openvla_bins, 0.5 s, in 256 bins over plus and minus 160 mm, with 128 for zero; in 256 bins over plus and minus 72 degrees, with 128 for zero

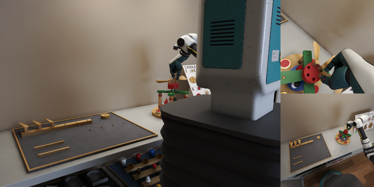R 205 -93 1293, 6 98 17, -63 -10 77, 0, tips 16 36 125, 16 59 126, 7 44 67, -10 41 59, -22 40 53. Base. Camera 1205, 0 -98 -20

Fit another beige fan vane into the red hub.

128 133 129 128 128 128 0 127 127 128 128 128 128 128 128 128 128 128 128 128 128 128 128 128 128
